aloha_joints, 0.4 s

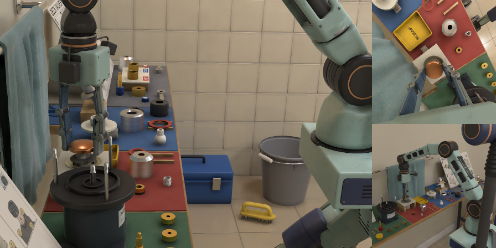R joints -2 34 12 80 -7 67 -54, 583 99 101, 0 0 -100, -93 36 0, 52. Torso joints 218. Base. Camera 466 1103 521, -7 -93 -36, -100 7 3
[-0.043, 0.595, 0.202, 1.399, -0.122, 1.161, -0.944, 0.38, 0.218, 0.000, 0.000, 0.000]

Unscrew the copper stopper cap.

[0.071, 0.616, 0.380, 1.402, -0.236, 1.169, -1.743, 0.29, 0.218, 0.000, 0.000, 0.000]
